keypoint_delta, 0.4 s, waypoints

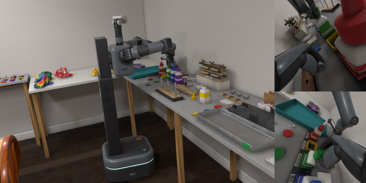R 256 536 2470, 1 100 -1, -6 1 100, 28, tips 16 25 123, 26 71 124, 6 69 124, -13 41 64. L 307 649 2626, 1 100 0, -34 0 94, 5, tips 16 -36 123, 24 -57 125, 6 -57 125, -14 -42 57. Base. Camera 669, -3 29 96, 100 10 0

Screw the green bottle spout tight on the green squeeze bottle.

R498501500480500522519499482t502514497i499490498m500494498r500500495 L500500501502501495499501504t501491497i500505499m500505498r500501500
